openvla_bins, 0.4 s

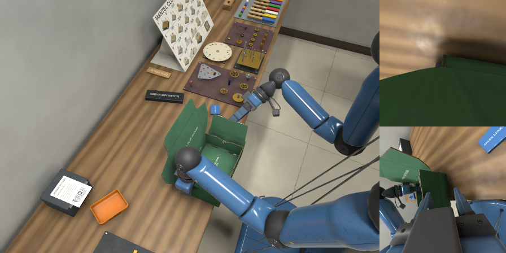R 173 -26 1109, -69 67 27, 30 -7 95, 55. L -4 226 1019, 1 59 81, 44 -73 53, 13. Base. Camera 1806, 1 -59 -81

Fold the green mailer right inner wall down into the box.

107 136 118 145 130 146 203 128 128 128 128 128 128 0 128 128 128
